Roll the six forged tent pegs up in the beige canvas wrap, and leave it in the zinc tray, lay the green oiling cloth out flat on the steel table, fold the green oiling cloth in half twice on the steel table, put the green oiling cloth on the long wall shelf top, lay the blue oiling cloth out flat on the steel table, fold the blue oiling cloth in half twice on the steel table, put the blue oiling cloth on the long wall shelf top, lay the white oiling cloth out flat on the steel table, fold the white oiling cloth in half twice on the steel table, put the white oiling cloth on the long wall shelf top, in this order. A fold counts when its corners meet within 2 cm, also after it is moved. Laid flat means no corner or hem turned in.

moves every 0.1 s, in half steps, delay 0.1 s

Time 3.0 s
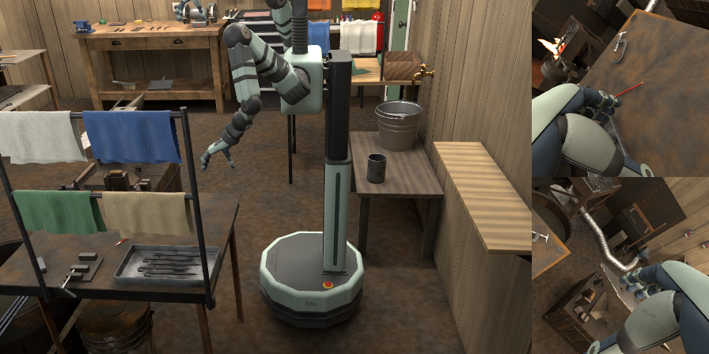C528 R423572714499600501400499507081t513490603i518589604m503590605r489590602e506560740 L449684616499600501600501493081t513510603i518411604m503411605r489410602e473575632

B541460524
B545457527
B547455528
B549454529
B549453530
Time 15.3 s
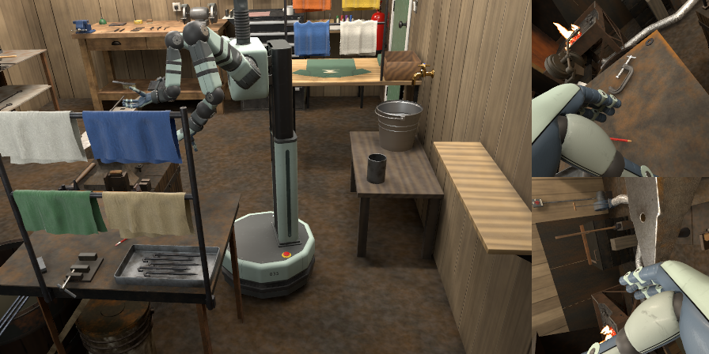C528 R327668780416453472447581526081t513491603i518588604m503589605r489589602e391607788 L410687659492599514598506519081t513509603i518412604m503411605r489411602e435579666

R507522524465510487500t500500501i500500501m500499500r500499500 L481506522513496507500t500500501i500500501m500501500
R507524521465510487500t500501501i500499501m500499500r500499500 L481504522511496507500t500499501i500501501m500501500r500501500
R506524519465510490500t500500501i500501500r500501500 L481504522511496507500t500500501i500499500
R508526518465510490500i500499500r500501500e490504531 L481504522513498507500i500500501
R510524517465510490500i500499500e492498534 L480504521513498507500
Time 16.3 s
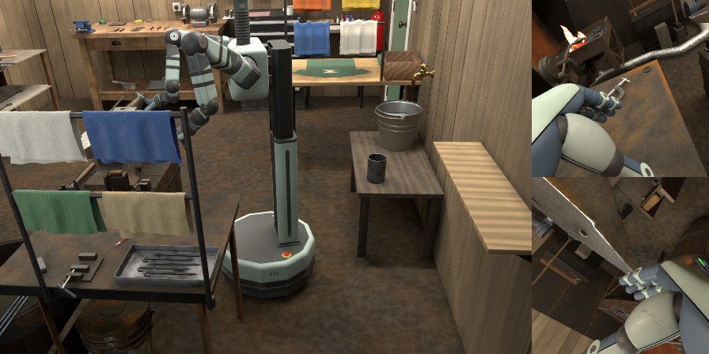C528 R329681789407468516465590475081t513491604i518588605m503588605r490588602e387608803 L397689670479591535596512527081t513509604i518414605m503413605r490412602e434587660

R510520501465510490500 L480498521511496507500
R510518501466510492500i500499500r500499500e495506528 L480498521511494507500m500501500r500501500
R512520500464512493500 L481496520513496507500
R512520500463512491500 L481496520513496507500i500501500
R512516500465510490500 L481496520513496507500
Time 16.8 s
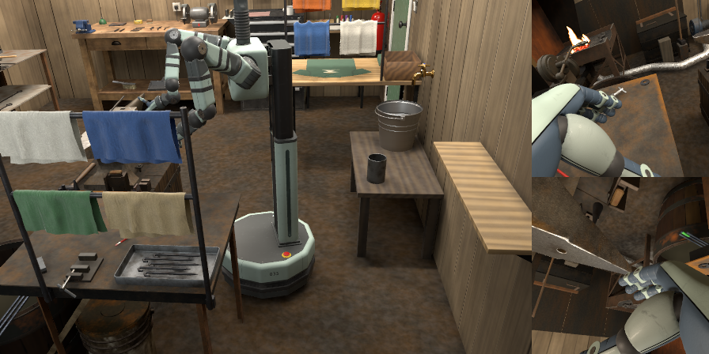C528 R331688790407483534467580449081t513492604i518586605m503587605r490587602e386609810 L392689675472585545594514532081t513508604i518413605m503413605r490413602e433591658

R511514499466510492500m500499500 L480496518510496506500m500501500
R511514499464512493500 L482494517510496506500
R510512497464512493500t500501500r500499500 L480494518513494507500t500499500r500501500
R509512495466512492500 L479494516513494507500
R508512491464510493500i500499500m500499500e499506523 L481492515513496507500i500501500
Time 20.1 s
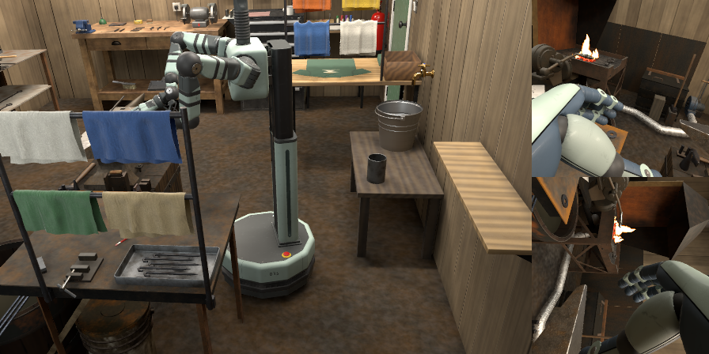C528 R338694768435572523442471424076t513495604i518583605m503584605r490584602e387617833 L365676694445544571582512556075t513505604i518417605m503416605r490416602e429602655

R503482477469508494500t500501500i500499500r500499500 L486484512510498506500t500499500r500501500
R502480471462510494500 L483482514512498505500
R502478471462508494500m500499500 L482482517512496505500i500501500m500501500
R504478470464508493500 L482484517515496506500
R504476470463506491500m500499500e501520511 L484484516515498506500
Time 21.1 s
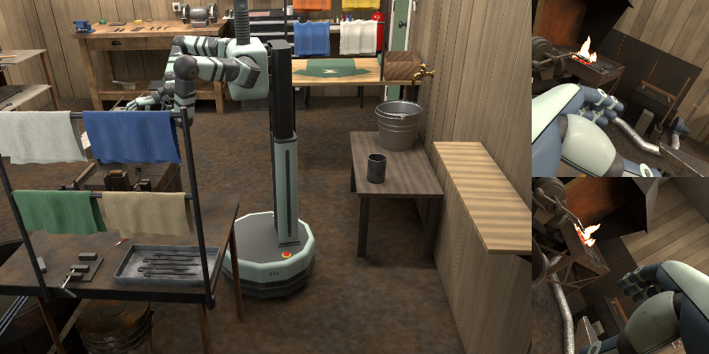C528 R339684752445582481428443461073t513497604i518582605m503582605r490582602e388624836 L356667701439523575578505562073t513503604i518418605m503418605r490418602e425606657

R502476478463506491500r500499500 L487484514514496504500i500501500r500501500
R503476480463506491500 L487486514514496504500
R502476483465506490500m500499500 L488486511514496504500m500501500
R500476484465508490500e499524503 L488486511515498503500
R501474486465508490500t500501500i500499500r500499500e505526504 L488486511515498503500t500499500r500501500
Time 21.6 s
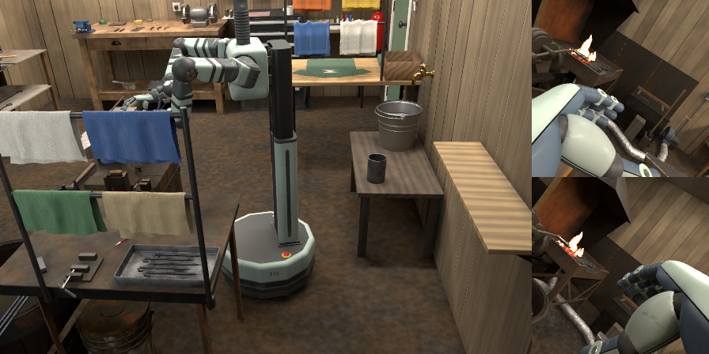C528 R339677746450576457421440486071t512497604i517581605m503581605r490581602e388628837 L352663704436512576576499565071t512503604i517419605m503419605r490419602e423608658

R501476490462506489500 L488488511514496504500
R501476493462506489500m500499500 L490488510514496504500i500501500m500501500
R499478494465508490500 L490490510514496501500
R499478494465508490500t500501500 L490490510514496501500t500499500
R498476497465506490500 L492490509515496503500
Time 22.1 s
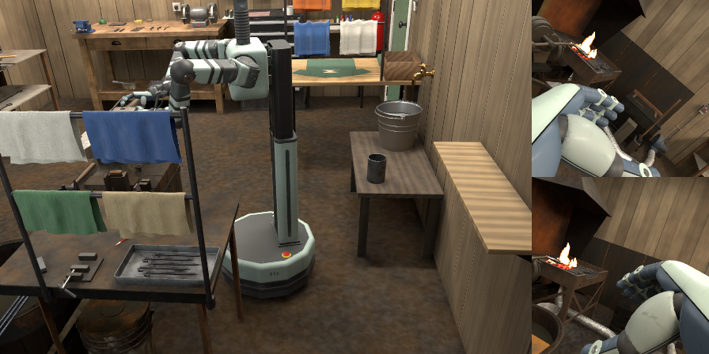C528 R339671742453562437416447511069t512498604i517580605m503580605r490581602e388632837 L348660706434500575574492566069t512502604i517420605m503420605r490419602e421610659

R497478499464506488500i500499500r500499500 L492490509515496503500i500501500m500501500r500501500
R496480500464506488500 L491492508516496500500
R496482500465508490500m500499500 L492492509514498501500
R495482503465508490500e504526500 L492494507514496501500
R496482505465508490500t500501500i500499500r500499500 L492494507517496502500t500499500m500501500r500501500
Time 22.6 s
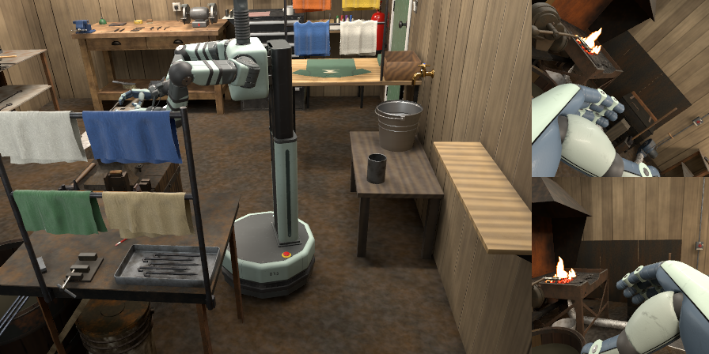C528 R337665741454543422412463531068t512499604i517579605m503579605r490580602e389637838 L345658708431489572573483567068t513501604i517421605m504421605r490420602e419613661

R494484510465508490500 L492494507517496502500
R494484510462508489500m500499500 L492494507516496500500i500501500
R493484513462508489500 L494496506516496500500
R494486515465508490500t500501500i500499500r500499500 L494496506516496500500t500499500r500501500
R493490516465508490500 L493498504516496500500
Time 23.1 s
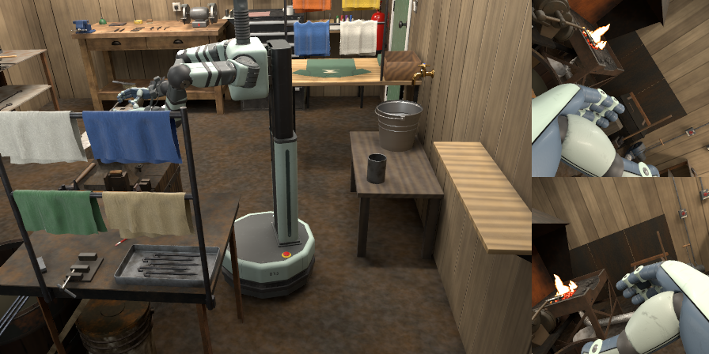C528 R335660744451519415413486546066t513500604i517578605m503578605r490579602e390642838 L342657710429478567570473566066t513500604i517422605m504422605r490421602e417616662

R491492517465508490500m500499500 L494500506518496499500i500501500m500501500
R492494518465510490500 L494500506518494499500
R492494523465510490500e506526499 L493500504518494499500m500501500r500501500
R491496526465510490500e508526502 L495502503518496499500
R492496530463510491500t500501500i500499500m500499500r500499500e509524504 L496502505518496499500t500499500i500501500m500501500
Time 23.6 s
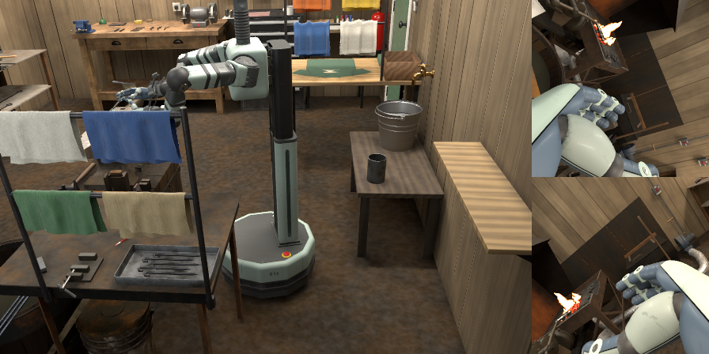C528 R332658749445496416417510554064t513501604i517578605m503578605r490578602e392648839 L339656710426468559567461564064t513499604i517423605m504422605r490422602e416619663

R493498529463510491500e510526501 L496502505518494499500
R493500529464510493500 L496502505518494499500
R493502532466510492500 L497504502518494499500
R494504533466512492500t500501500i500499500m500499500r500499500 L497506502520496498500t500499500m500501500r500501500
R495508535464512493500 L498508504520494498500
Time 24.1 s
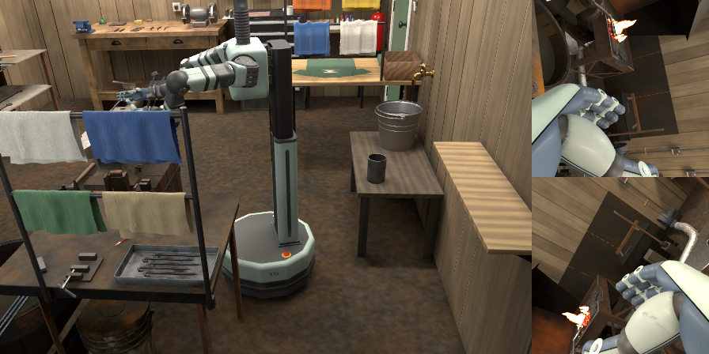C528 R329657756438476426423533554063t513502604i517577605m503577605r490577602e394653839 L337657711423461550564451560063t513498604i517423605m504423605r490422602e414622664

R495510535464512493500 L498510504519494496500i500501500
R495510535468510493500 L498508504517496497500
R497508531474510494500 L499508503513496499500
R499504523480508497500 L501506502511496499500
R501504513487504498500 L503502501506498499500
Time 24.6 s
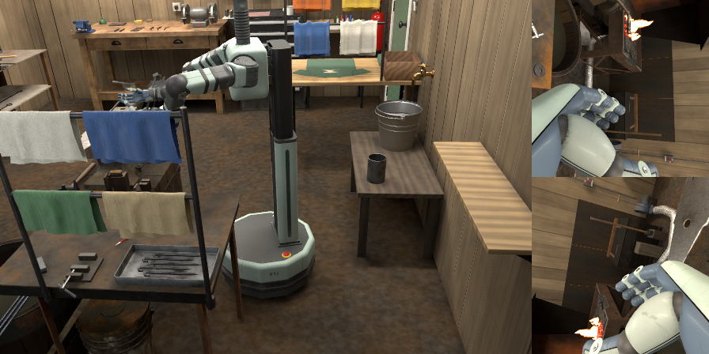C528 R327660767428459444431554548062t513502604i517576605m504576605r490577602e396658839 L336660711420455539560440553062t513498604i517424605m504424605r490423602e413626666

hold
hold
R503498501
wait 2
B502498506
B506496515
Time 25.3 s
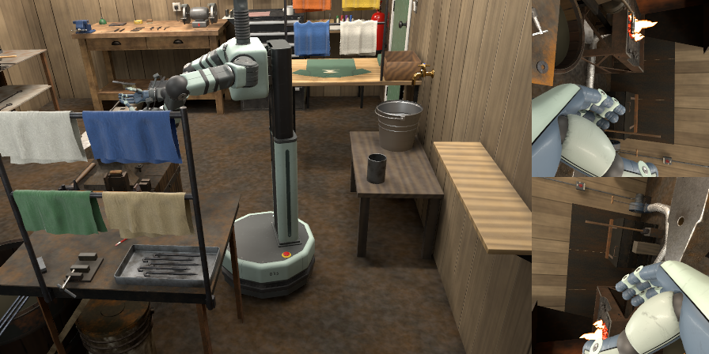C528 R326660768428457446432556547062t513502604i517576605m504576605r490577602e396659839 L336660711419455538559439553062t513498604i517424605m504424605r490423602e414626665

B510493527
B514490538
B518487548
L501500502 B521485557
B524483564
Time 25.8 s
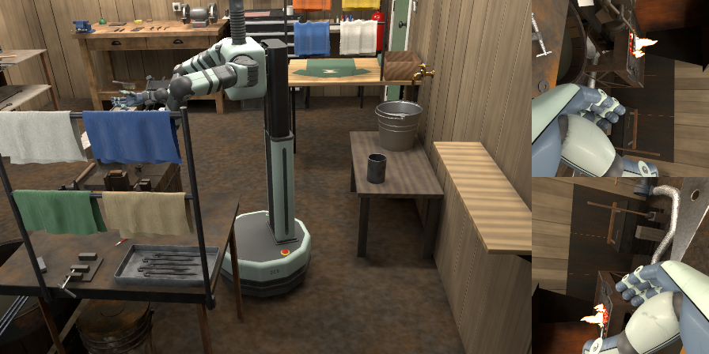C528 R319660750435458437426556537062t513502604i517576605m504576605r490577602e376659829 L336660695415455527552439560061t513498604i517424605m504424605r490423602e420626660

B526482570
B528481575
B529481579
B530480580
B530480580
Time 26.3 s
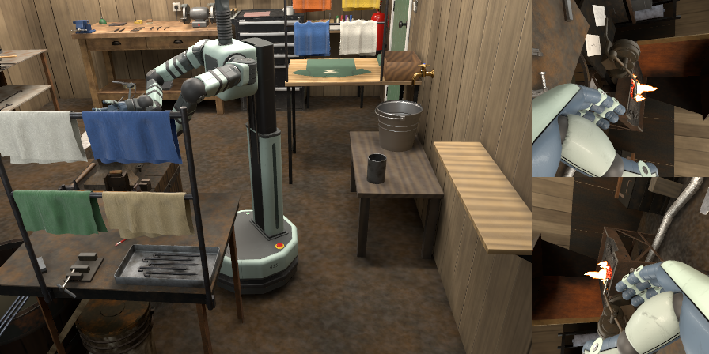C528 R312660717453457423420556518062t513502604i517576605m504576605r490577602e351659810 L342660668411455505536439571061t513498604i517424605m504424605r490423602e431626654

B529481578
B527482574
L505498502501500502500 B526483569
B523484562
B520486554
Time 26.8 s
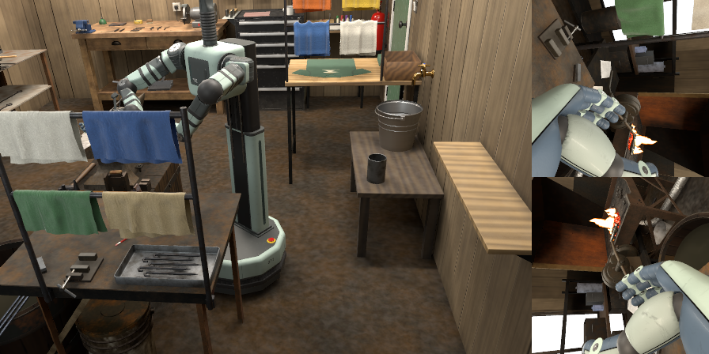C528 R315660677476457413418556495062t513502604i517576605m504576605r490577602e326659777 L357660638413454480514439578061t513498604i517424605m504424605r490423602e447626650

B516488545
B513491535
B509494524
B505496513
B502498507
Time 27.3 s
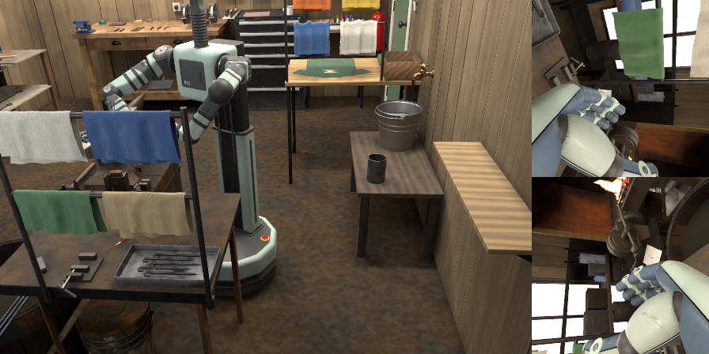C528 R321660656490458410420557482062t513502604i517576605m504576605r490577602e316659756 L369660623418454467502439579061t513498604i517424605m504424605r490423602e456626650

B502498512
B505496524
B508493538
B512490549
B514488559
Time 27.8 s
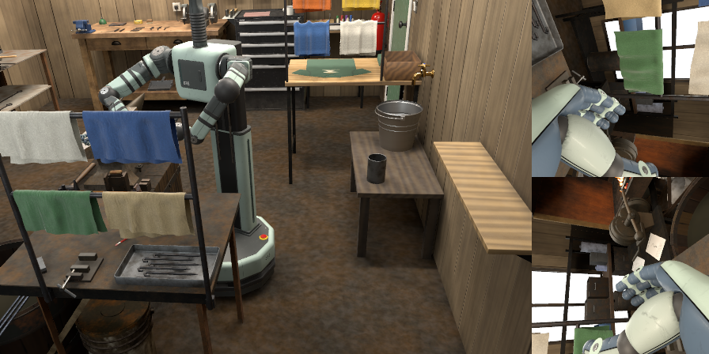C528 R329660646498457410421556475062t513502604i517576605m504576605r490577602e314659742 L379660618421454459495439579061t513498604i517424605m504424605r490423602e464627652

B516487566
B517487573
B518487576
B519486578
B519486576
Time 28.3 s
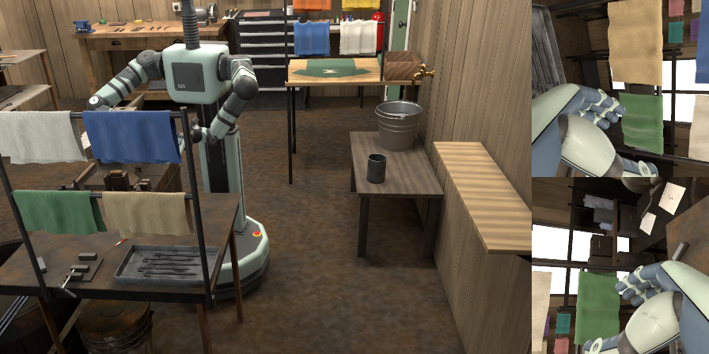C528 R353660619522457412431556455062t513502604i517576605m504576605r490577602e314659707 L409660605434454440475439575061t513498604i517424605m504424605r490423602e483627660

B518487573
B516488567
B514489560
B511491549
B508493538
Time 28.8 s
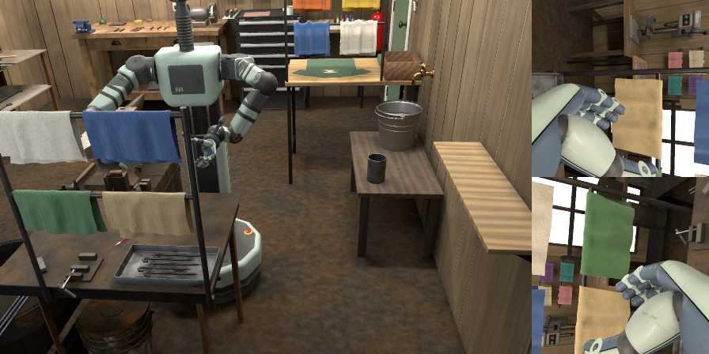C528 R382660599543458420444556440062t513502604i517576605m504576605r490577602e322659677 L440660600451454426457439566061t513498604i517424605m504424605r490423602e497626671

B506495526
B503498513
hold
hold
hold
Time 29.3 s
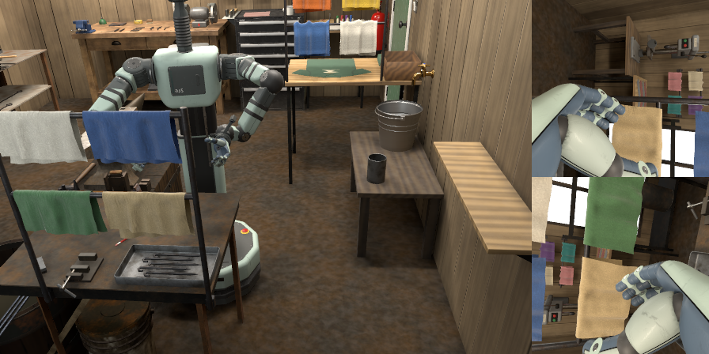C528 R391660596548458423448556436062t513502604i517576605m504576605r490577602e325659671 L448660600456454423453439563061t513498604i517424605m504424605r490423602e500626674

hold
hold
R499500503 L499500503
R499508503e500510500 L500508504e500512500
R500522504e500524500 L500522504e500526500
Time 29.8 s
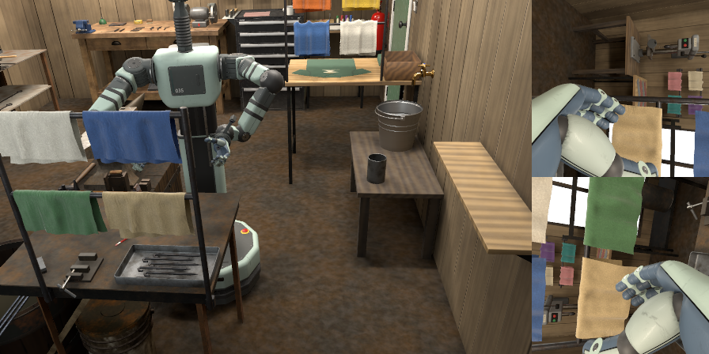C528 R391660596548457423448556436062t513502604i517576605m504576605r490577602e325659672 L448660600456454423453439563061t513498604i517424605m504424605r490423602e500627674

R502538503e502538499 L499538503e500540500
R501548502e503546501 L499548503e497548499
R499550503e503546501 L499550503e496550498
R499544503e502542499 L499544503e499546498
R500542504e502542499 L500542504e500544500
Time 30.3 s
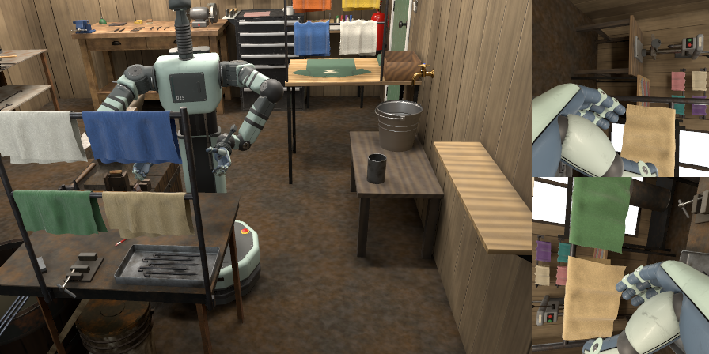C528 R391672596548458423448556436062t513502604i517576605m504576605r490577602e325670672 L448672600456454423453439563061t513498604i517424605m504424605r490423602e499639673

R500540504e500542500 L500540504e500542500
R502538503e500542500 L499538503e501542502
R501536502e500542500 L499538503e503542501
R499540503e500542500 L500540504e501544502
R499540503e500540500 L500540504e500542500
